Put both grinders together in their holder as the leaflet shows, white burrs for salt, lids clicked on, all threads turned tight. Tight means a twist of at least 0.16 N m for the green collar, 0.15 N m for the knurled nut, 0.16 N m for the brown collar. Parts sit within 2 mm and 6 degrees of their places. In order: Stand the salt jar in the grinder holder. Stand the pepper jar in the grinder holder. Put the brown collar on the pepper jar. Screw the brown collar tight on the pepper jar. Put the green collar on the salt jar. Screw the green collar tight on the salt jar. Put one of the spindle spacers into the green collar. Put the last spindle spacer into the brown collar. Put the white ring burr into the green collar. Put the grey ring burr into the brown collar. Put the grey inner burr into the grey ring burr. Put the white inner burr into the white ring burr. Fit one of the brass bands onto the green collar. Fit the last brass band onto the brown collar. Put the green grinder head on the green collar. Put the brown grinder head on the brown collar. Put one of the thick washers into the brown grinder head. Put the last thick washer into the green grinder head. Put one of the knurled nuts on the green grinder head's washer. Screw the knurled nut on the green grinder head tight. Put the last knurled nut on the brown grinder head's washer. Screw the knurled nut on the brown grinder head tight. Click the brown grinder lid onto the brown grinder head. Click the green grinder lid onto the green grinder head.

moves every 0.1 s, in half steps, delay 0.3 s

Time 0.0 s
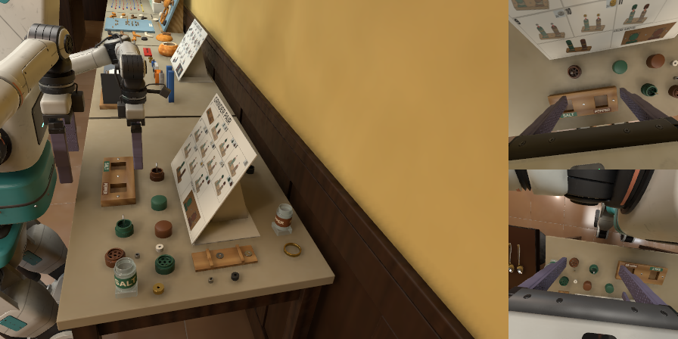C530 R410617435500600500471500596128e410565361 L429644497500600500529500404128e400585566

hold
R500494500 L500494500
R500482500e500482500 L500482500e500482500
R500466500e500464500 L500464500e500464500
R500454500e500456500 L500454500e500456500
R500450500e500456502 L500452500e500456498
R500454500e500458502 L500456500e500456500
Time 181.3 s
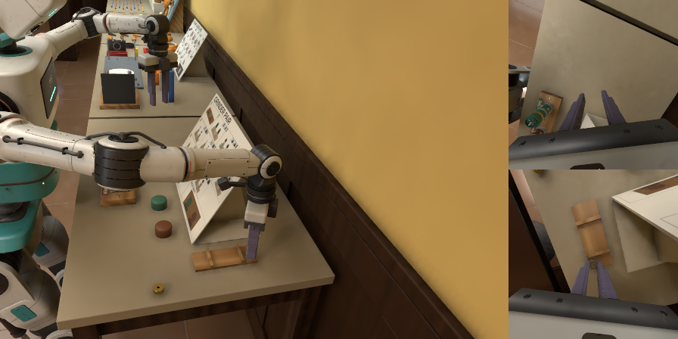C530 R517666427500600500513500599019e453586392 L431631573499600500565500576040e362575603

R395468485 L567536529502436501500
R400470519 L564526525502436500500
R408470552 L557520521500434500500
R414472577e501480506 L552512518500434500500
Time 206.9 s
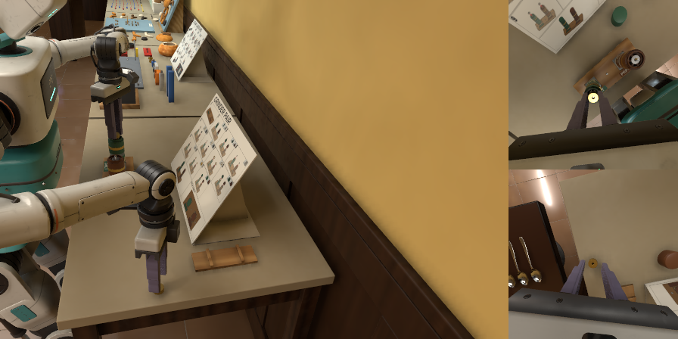C530 R465665399500600500506500600040e414588345 L407640519500600500462500407023e389584592

L500502500500554500500
L500502500500520502500
hold
L500500500
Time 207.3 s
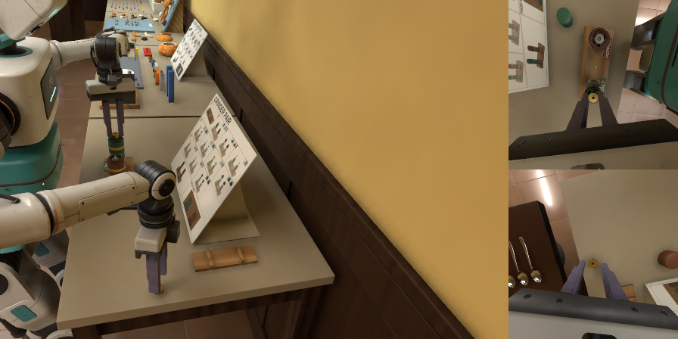C530 R465665399500600500506500600040e414588345 L407640519501600500412500452023e389587591

hold
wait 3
L500500500500462498500
L500500500500422500500
L500500500500400500500
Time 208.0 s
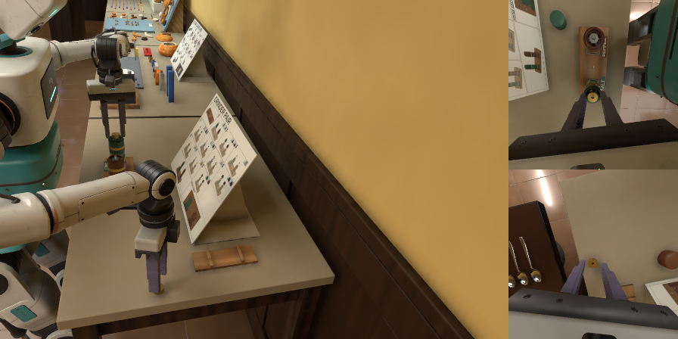C530 R465665399500600500506500600040e414588345 L407640519500600500410500456034e389587591

L500500500500392500500e496482501
L500500500500388500500
L500498500500388500500
L500500500500388500500
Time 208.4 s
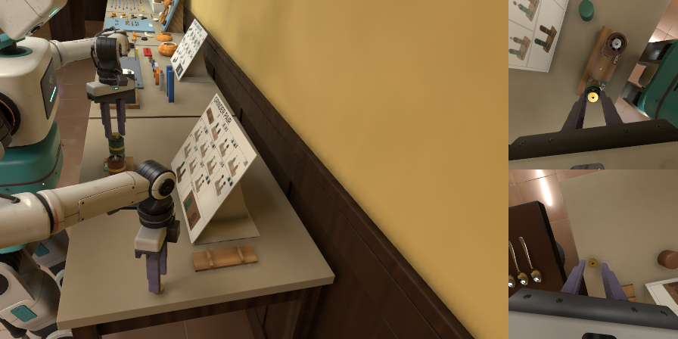C530 R465665399500600500506500600040e414588345 L407640519500600500442500418034e389586591

L500500500500386500500e495480503
L500500500498386500500
L500500498498388500500
L500500500500388500500
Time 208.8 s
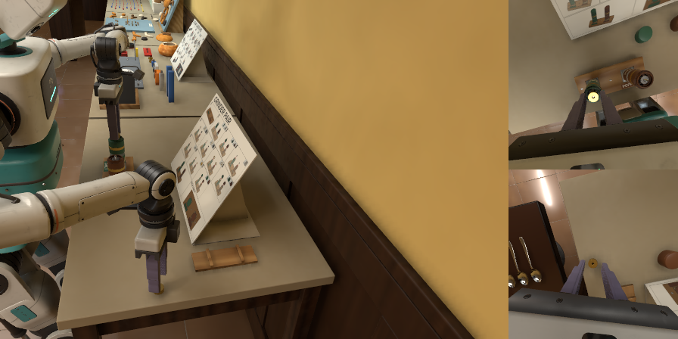C530 R465665399500600500506500600040e414588345 L407640519500600501525500403034e388582591

L500500500500388500500
L500500500500388500500e494480501
L500500500500388500500
L500500500500388500500
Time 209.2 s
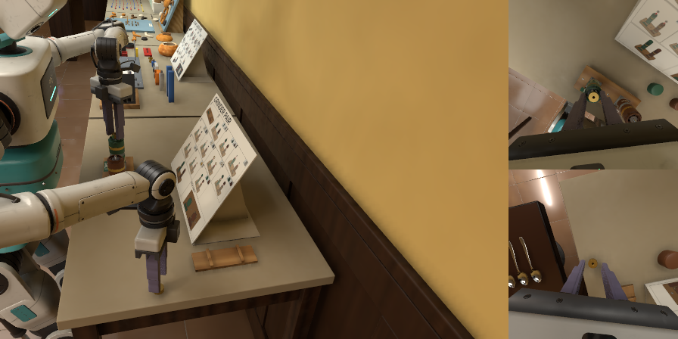C530 R465665399500600500506500600040e414588345 L407640519500600500590500457034e388579592

L500500500500386500500
L500500500500386500500e494480500
L500500500500388500500
L500498500500388500500
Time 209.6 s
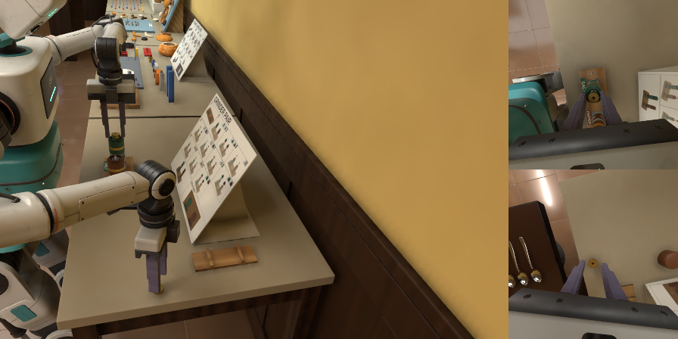C530 R465665399500600500506500600040e414588345 L407640519500600500591500540034e387575592

L500498500500388498500
L500500500500394500500e493480498
L500500500500408500482
L500500500500444500500
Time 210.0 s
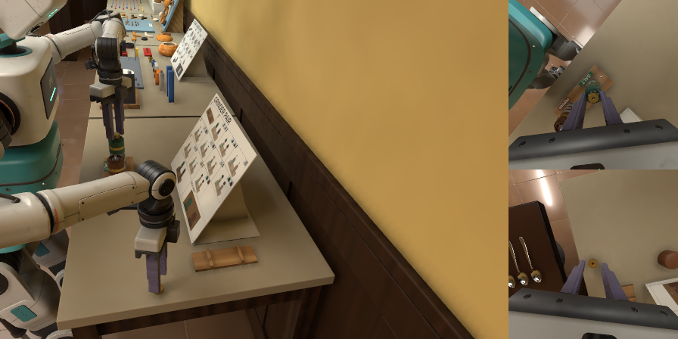C530 R465665399500600500506500600040e414588345 L407640519500600500528500596034e386572591

L500500500500480500500
L500500500500496500500
hold
hold
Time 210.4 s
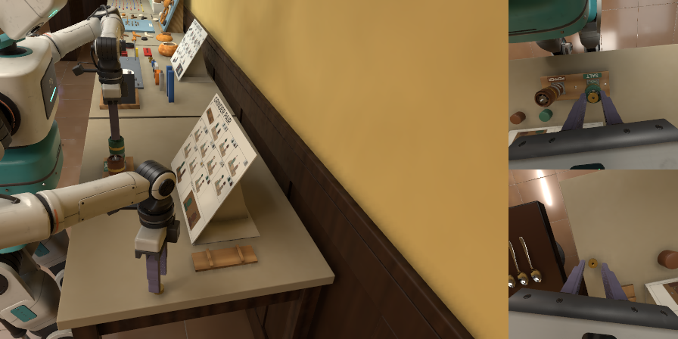C530 R465665399500600500506500600040e414588345 L407640519500600500464500593034e384569591

hold
hold
hold
L500500500500538500500
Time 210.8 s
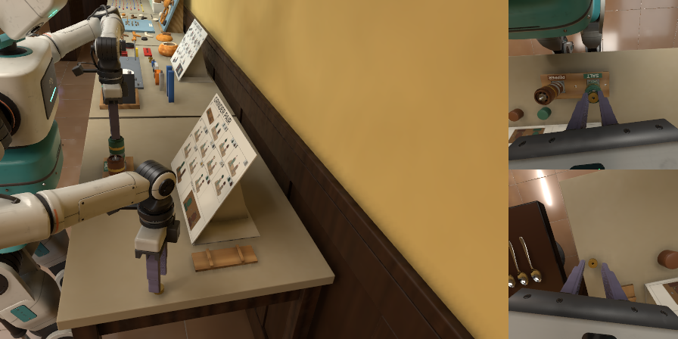C530 R465665399500600500506500600040e414588345 L407640519500600500462500592023e384568591

L500500500500578500500
L500500500500598500500e504512501
L500500500500606500504
L500500500500612500500
L500500500500612500500
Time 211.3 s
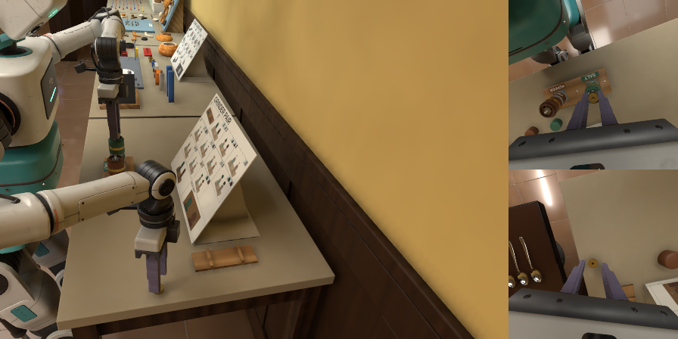C530 R465665399500600500506500600040e414588345 L407640519500600500500500600023e385570591

L500500500500612500500e504516501
L500500500500612500500
L500502498500612500500e503514503
L500502498500612500500
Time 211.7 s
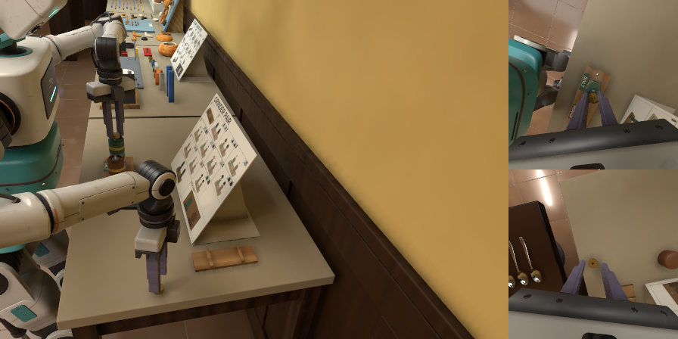C530 R465665399500600500506500600040e414588345 L407640520500600500575500566023e386574592

L500502498500612500500
L500502498499612502500
L500502498499614502500e502510500
L498502499500614500500
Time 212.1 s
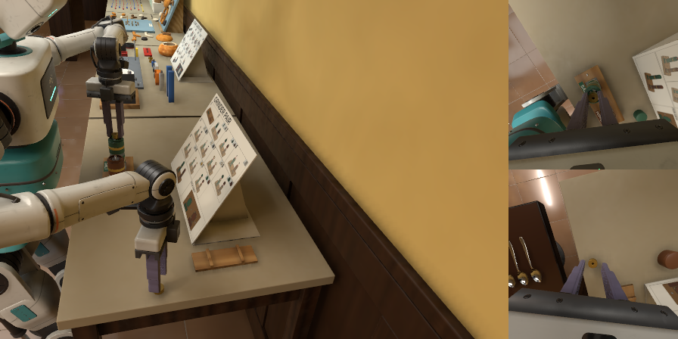C530 R465665399500600500506500600040e414588345 L407640519501600501599500486023e387577592

L498502499500612500500
L500502500500612500500
L500502500500612500500
L498502499500612500500e502512500
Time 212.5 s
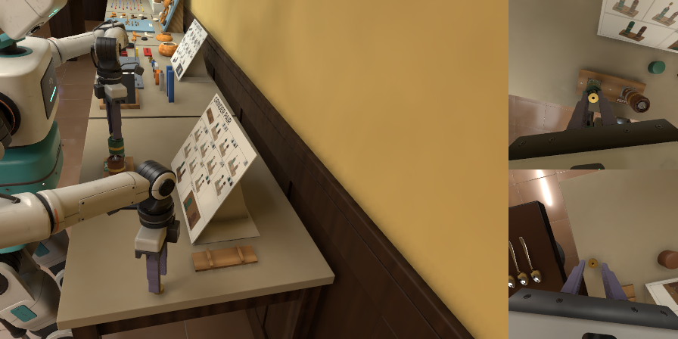C530 R465665399500600500506500600040e414588345 L407640519501600500553500415023e388580592

L498502499500612502500
L498502500500610502500
L498502500499604502500
L498502500500592500510e500508500
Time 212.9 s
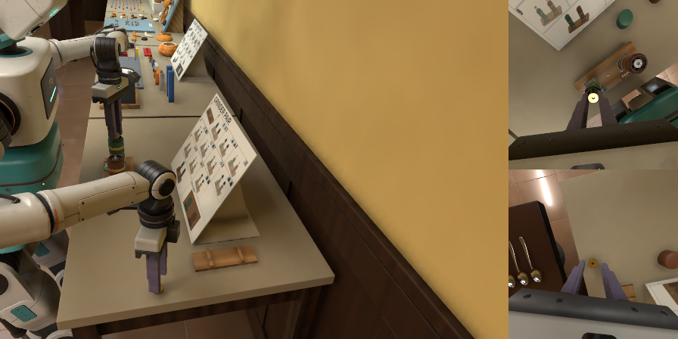C530 R465665399500600500506500600040e414588345 L407640519501600500470501405023e389584591

L498502500500556500500
L500502500500520502500
L500502500500504502500
hold
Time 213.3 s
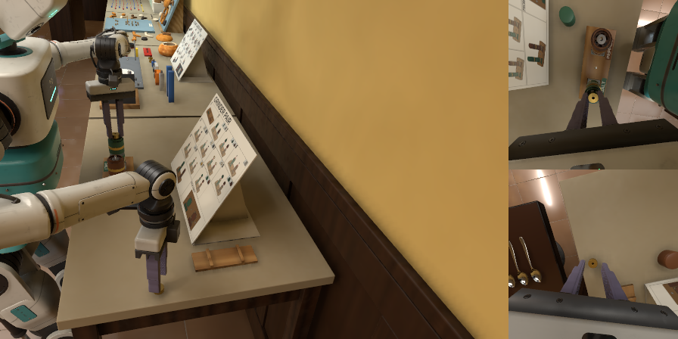C530 R465665399500600500506500600040e414588345 L407640519501600500414501449023e389587591

hold
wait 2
L500500502500462500500
L500500502500422498500
L500500500500402498500
